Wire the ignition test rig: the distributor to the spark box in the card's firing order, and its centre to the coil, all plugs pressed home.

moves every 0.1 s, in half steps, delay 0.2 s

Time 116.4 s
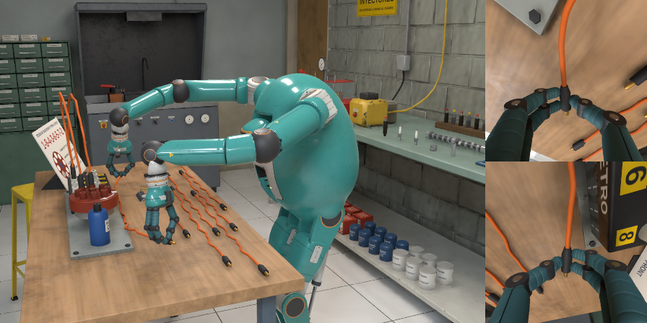C515 R377635726491597524401494485010t500487644i512516646m488513646e432561766 L440643578510599486560505580010t500513644i512484645m488487647e509579587

L486516508t500480490i500514495m500521490
L490512507t500484492i500512496m500518491
L494508505
hold
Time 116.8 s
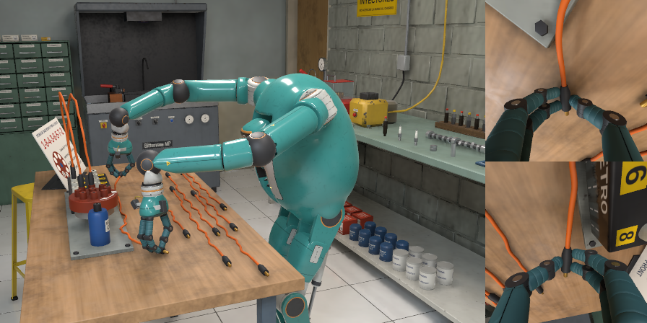C515 R377635726491597524401494485010t500487644i512516646m488513646e432561766 L436648578507599488559506580010t500513644i512484645m488487646e506582590

hold
hold
Lt500492496i500506498m500510496
Lt500501500i500501500m500501500
Lt500501500i500498500m500498500
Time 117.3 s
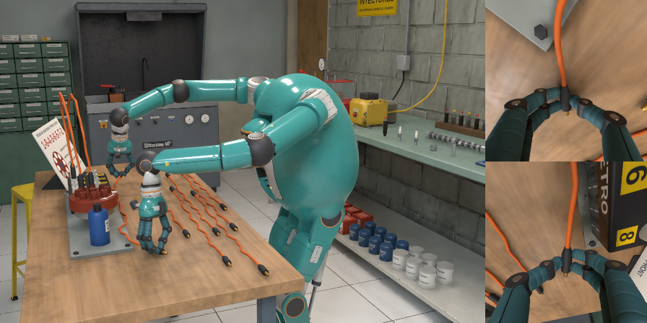C515 R377635726491597524401494485010t500487644i512516646m488513646e432561766 L435649579507599487560506580010t500513644i512484646m488487646e505582590

Lt500502500i500497500m500497500
Lt500503500i500496500m500496500
Lt500503500i500497500
Rm500482491 Li500499500
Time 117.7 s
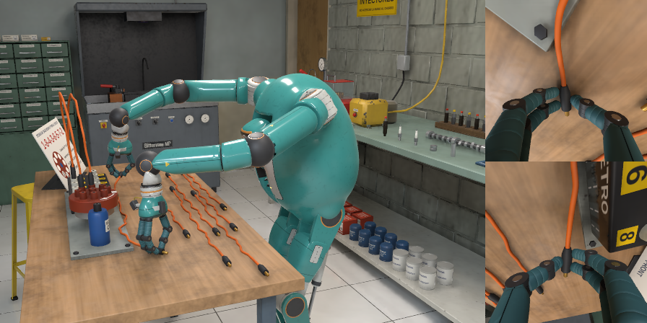C515 R377635726491597524401494485010t500487644i512516646m488513646e432561766 L435649579507599487560506580015t500516645i512481646m488485647e505582590

Lt500503500i500501500m500497500
Lm500497500
Lt500503501i500500501
L502496499
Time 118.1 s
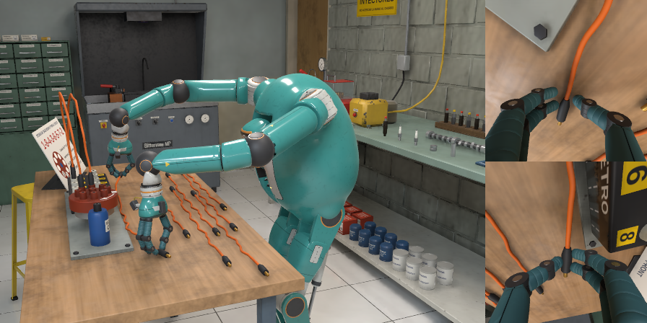C515 R378635726491597524401494485010t500487644i512516646m488513646e432561766 L435649579507599487560506580021t500519645i512480646m488481647e505582590

L505486496
L508470494t500501500
L510456493
L510456493
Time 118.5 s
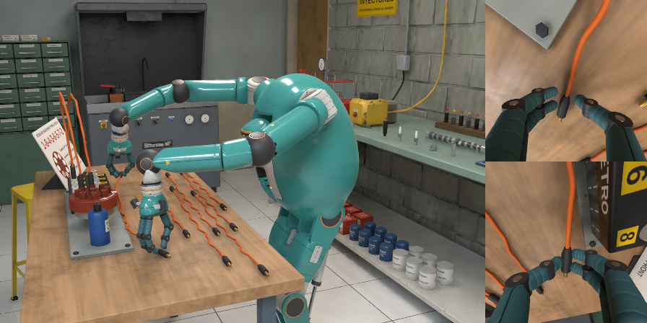C515 R377636726491597524401494485010t500487644i512516646m488513646e432561766 L436647578507599487560506580025t500521646i512479647m488479647e506582590

L510466493
L508480497
hold
hold
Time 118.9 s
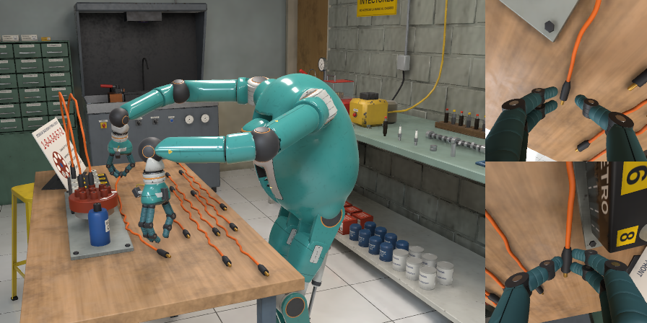C515 R378636726491597524401494485010t500487644i512516646m488513646e432561766 L438638577507599487560506580025t500522645i512479647m488479647e508578587

hold
L500510497500508500500
L502520493501516502500
L504530492503520500500
L504536492502522499500
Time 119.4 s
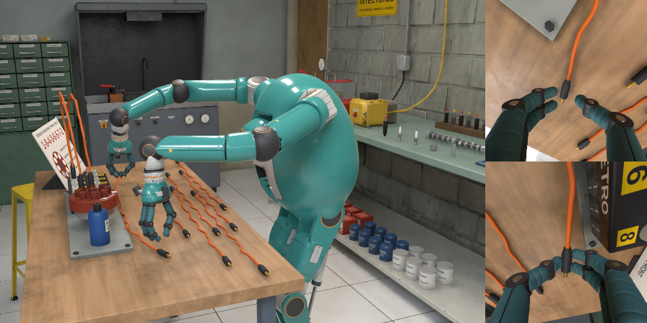C515 R377636726491597524401494485010t500487644i512516646m488513646e432561766 L438638577507599487561506579025t500522645i512479647m488479647e509577586

L502538496500514500500e503510500
L502536499
L502526499500502500500
L500518500
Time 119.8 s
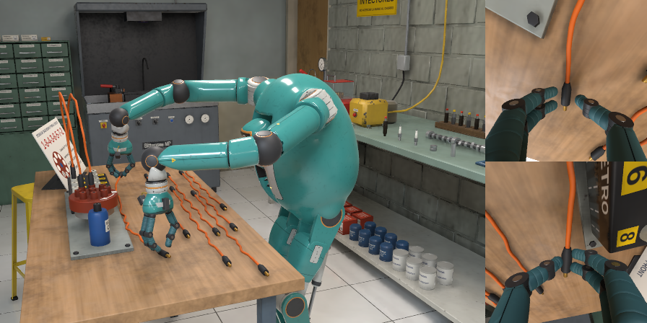C515 R378636726491597524401494485010t500487644i512516646m488513646e432561766 L439646575505599488572505570025t500522645i512479647m488479647e510580586

hold
hold
Rt500515494i500488496m500481491
Li500499500
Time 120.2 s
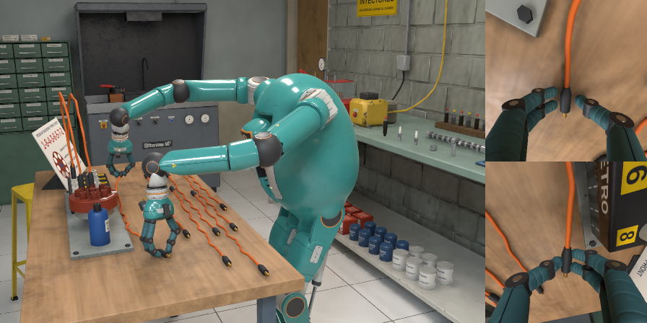C515 R378635726491597524401494485010t500487644i512516646m488513646e432561766 L439649575505599488572505569025t500522645i512479647m488479647e510581587

Lt500497501i500504500m500505500
Lt500496501i500505500
Li500505500m500506500
Rt500517492m500483492 L499508498t500494500i500505500m500506500
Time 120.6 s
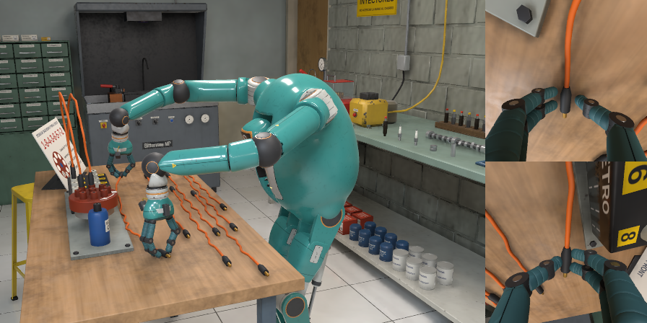C515 R378636726491597524401494485010t500486645i512515646m488512646e432561766 L439649575506599488572504569024t500522645i512480647m488480647e510581587

Lt500494500i500505500m500506500
Lt500494500i500505500m500500499
Li500506500
Lt500493497i500504498m500506498
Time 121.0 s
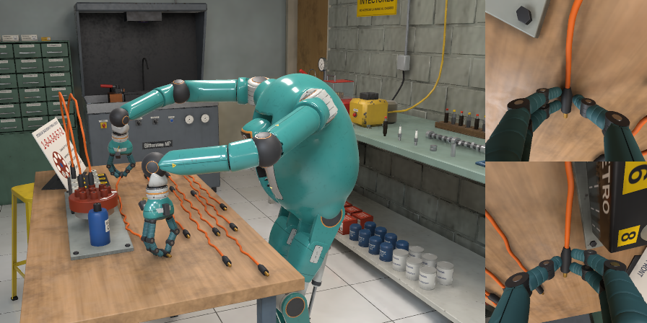C515 R378636727491597524401494485010t500486645i512515646m488512646e432561766 L439649575506599488572504569014t500518646i512486647m488486647e510581587

Lt500482492i500512494m500515495
Lt500473486i500520490m500522491
L502502499t500471484i500522489m500523489
L502478499
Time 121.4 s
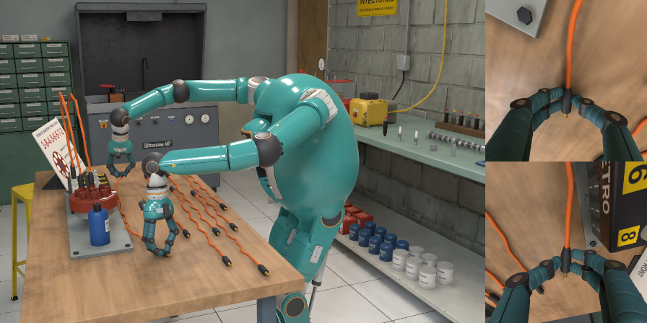C515 R378636726491597524401494485010t500486645i512515646m488512646e432561766 L439649575505599488572504569011t500516645i512488647m488488646e510581587

L499450498
L497432500t500478489i500518492m500519492
L501438502t500481491i500515493m500516493
L500462500
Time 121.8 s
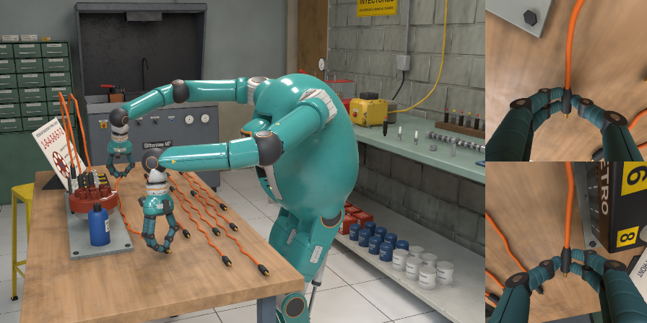C515 R377635726491597524401494485010t500486645i512515646m488512646e432561766 L439644575505599488572505569009t500515645i512488646m488488646e510579586

hold
hold
hold
R508490504498498501500 L506490508498504501500
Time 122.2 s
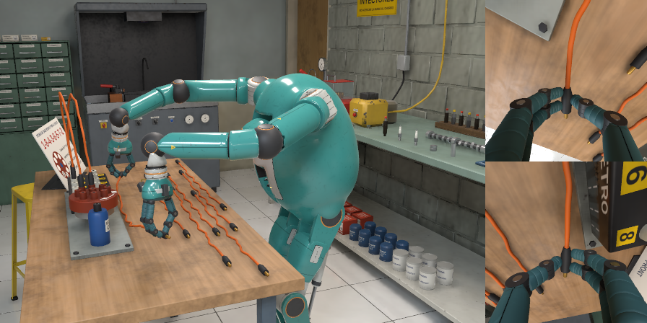C515 R378635726491597524401494485010t500486645i512515646m488512646e432561766 L439635575505599488572505569009t500515645i512488646m488488646e510575585

R520478510496496505500 L514478519496508505500
R535460517493494508500 L524462532496512508500
R551448522490490510500 L532448546494518509500e546472471
R559440526490488513500t500519491m500482491 L538438554492522513500
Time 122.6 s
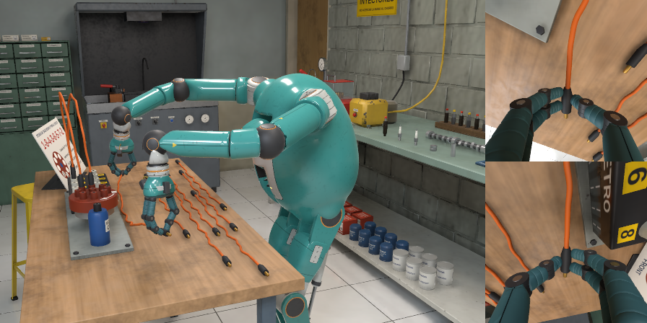C515 R379633727489597523402492484010t500486645i512515646m488512646e432559770 L440633577503599486574507567009t500515645i512488646m488488646e513575583

R560436528490488513500t500522489i500486495m500480490 L539436556492524513500t500478489i500518492m500519492
R562434526490488510500t500524487i500484493m500478488e538450579 L539436556491524512500t500475487i500520490m500521490
R563434528490488510500t500525487i500483493m500477488e543456575 L537434557491524512500t500473485i500522489m500523489
R559438526490488510500t500526486i500482492m500476487e545466571 L538438554494524512500
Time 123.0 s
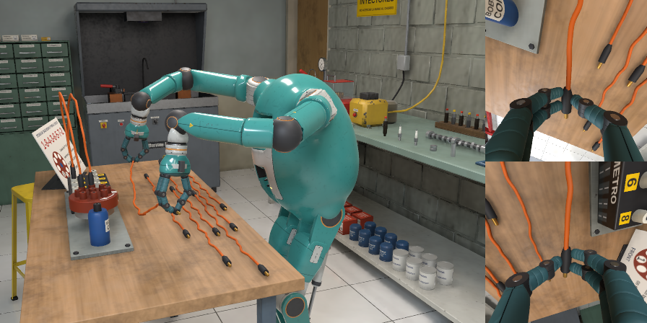C515 R391620732478597514405482477010t500486645i512515646m488512646e437549790 L447620588491598481582518554009t500515645i512488646m488488646e523568577

R555446524492488509500 L534446549494522509500
R540458517493490508500 L526458538495516506500t500475487i500520490m500521490
R526474511495494504500 L515474524498510504500i500521490m500522490
R511488504498498501500t500523488i500484494m500478489 L507488510500504503500i500520490m500521490
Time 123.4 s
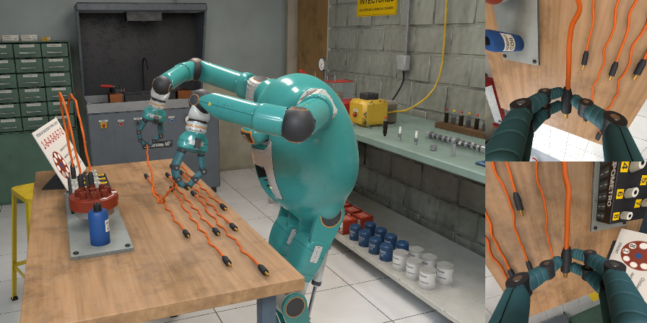C515 R404606738469595504409472469009t500487645i512515646m488512646e447541806 L455606600479595477589529537009t500515645i512488646m488488646e530562575

Rt500518492i500489496m500482492 Lt500481491i500515493m500517493
hold
hold
hold
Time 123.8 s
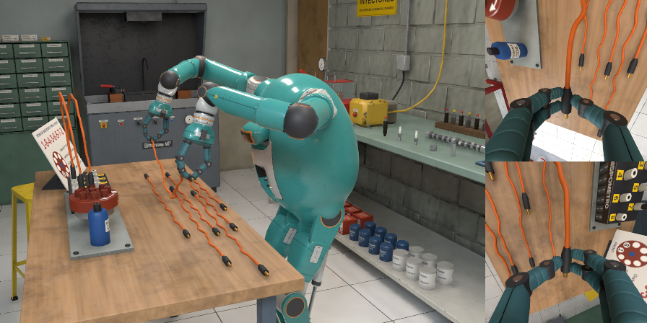C515 R407603739467594502411469468009t500486645i512515646m488512646e450539809 L457603603475594477589531532009t500515645i512488646m488488646e532560574

hold
B502503500
B507509500
B512517500
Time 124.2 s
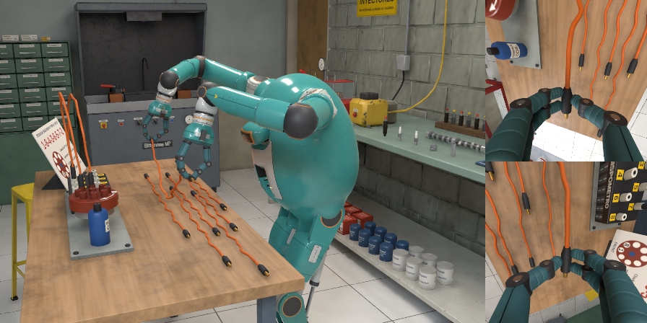C515 R407603739467594502411469468010t500486645i512515646m488512646e450539809 L457603603475594477589531533009t500515645i512488646m488488646e532560574

R498500494 B517524500
B520528499
B521530499
B520528500
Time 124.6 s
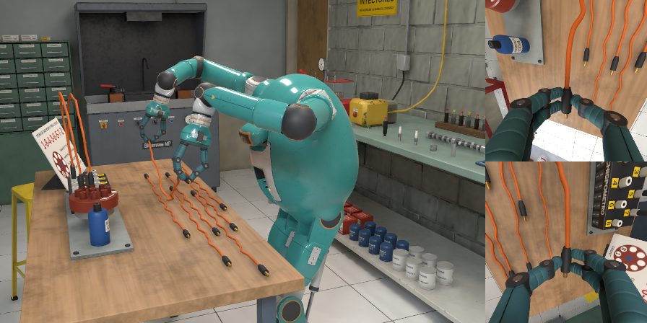C515 R405603732467594502411469468010t500486645i512515646m488512646e448539802 L455603596475594477589531532009t500515645i512488646m488488646e530560567

B516523500
B511515500
B505507500
hold
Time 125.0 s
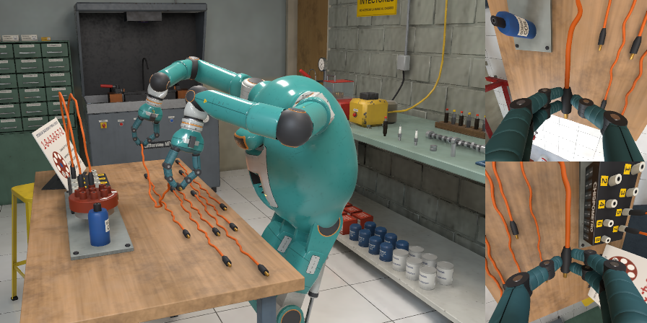C515 R401603717467594502410469468010t500486645i512515646m488512646e444539787 L450603581475594477589531533009t500515645i512488646m488488646e525560552

hold
hold
hold
hold
